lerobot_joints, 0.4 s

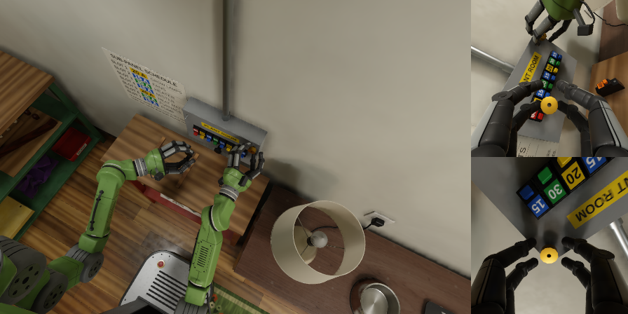R joints -12 -19 43 94 -16 -35 -23, 658 -126 1164, 100 0 0, 0 80 59, 38, tips 18 -27 147, 18 27 147, -18 27 146, -18 -27 147. L joints 6 -17 28 112 74 -72 7, 564 66 1118, 75 -64 -18, -45 -29 -84, 19, tips 19 17 147, 18 -17 146, -18 -19 147, -18 19 147. Torso joints 760. Base. Camera 296 -211 1972, 36 14 -92, 45 -89 4
{"right_j1.pos": -12.2, "right_j2.pos": -18.8, "right_j3.pos": 42.6, "right_j4.pos": 94.1, "right_j5.pos": -15.7, "right_j6.pos": -34.8, "right_j7.pos": -23.1, "right_grip.pos": 30, "right_thumb_x.pos": 18.4, "right_thumb_y.pos": -27.1, "right_thumb_z.pos": 146.8, "right_index_x.pos": 18.4, "right_index_y.pos": 26.8, "right_index_z.pos": 146.9, "right_middle_x.pos": -18.4, "right_middle_y.pos": 26.8, "right_middle_z.pos": 146.3, "right_ring_x.pos": -18.4, "right_ring_y.pos": -26.9, "right_ring_z.pos": 146.6, "left_j1.pos": 5.6, "left_j2.pos": -16.6, "left_j3.pos": 27.5, "left_j4.pos": 111.5, "left_j5.pos": 73.9, "left_j6.pos": -72.4, "left_j7.pos": 7.2, "left_grip.pos": 15, "left_thumb_x.pos": 18.5, "left_thumb_y.pos": 17.3, "left_thumb_z.pos": 146.9, "left_index_x.pos": 18.4, "left_index_y.pos": -17.2, "left_index_z.pos": 146.5, "left_middle_x.pos": -18.4, "left_middle_y.pos": -18.7, "left_middle_z.pos": 146.6, "left_ring_x.pos": -18.4, "left_ring_y.pos": 18.7, "left_ring_z.pos": 146.8, "t1.pos": 760.3, "forward.pos": 0.0, "left.pos": 0.0, "turn_left.pos": 0.0}

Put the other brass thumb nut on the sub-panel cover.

{"right_j1.pos": -12.2, "right_j2.pos": -18.8, "right_j3.pos": 42.6, "right_j4.pos": 94.2, "right_j5.pos": -15.7, "right_j6.pos": -34.8, "right_j7.pos": -23.0, "right_grip.pos": 30, "right_thumb_x.pos": 18.4, "right_thumb_y.pos": -27.2, "right_thumb_z.pos": 146.8, "right_index_x.pos": 18.4, "right_index_y.pos": 26.9, "right_index_z.pos": 146.8, "right_middle_x.pos": -18.4, "right_middle_y.pos": 26.6, "right_middle_z.pos": 146.3, "right_ring_x.pos": -18.4, "right_ring_y.pos": -27.0, "right_ring_z.pos": 146.5, "left_j1.pos": 13.1, "left_j2.pos": -9.2, "left_j3.pos": 24.5, "left_j4.pos": 107.3, "left_j5.pos": 90.3, "left_j6.pos": -77.6, "left_j7.pos": -14.2, "left_grip.pos": 15, "left_thumb_x.pos": 18.5, "left_thumb_y.pos": 17.5, "left_thumb_z.pos": 147.0, "left_index_x.pos": 18.4, "left_index_y.pos": -17.0, "left_index_z.pos": 147.0, "left_middle_x.pos": -18.4, "left_middle_y.pos": -8.1, "left_middle_z.pos": 143.6, "left_ring_x.pos": -18.4, "left_ring_y.pos": 6.2, "left_ring_z.pos": 142.8, "t1.pos": 760.3, "forward.pos": 0.0, "left.pos": 0.0, "turn_left.pos": 0.0}
